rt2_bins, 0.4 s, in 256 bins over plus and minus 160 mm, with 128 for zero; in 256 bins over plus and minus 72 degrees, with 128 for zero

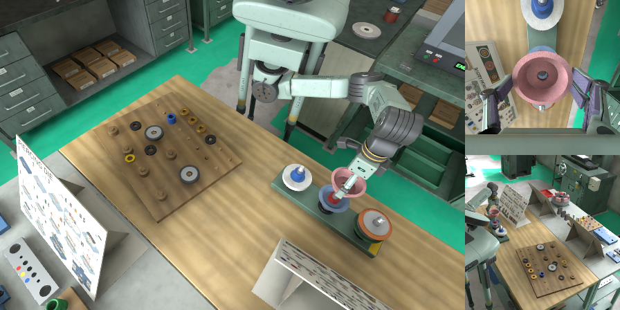R 601 348 208, 0 0 -100, -95 31 0, 98. Base. Camera 1059 138 835, -54 -17 -82, -37 93 5

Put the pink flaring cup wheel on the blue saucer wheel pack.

0 129 128 102 128 128 128 72 128 128 128
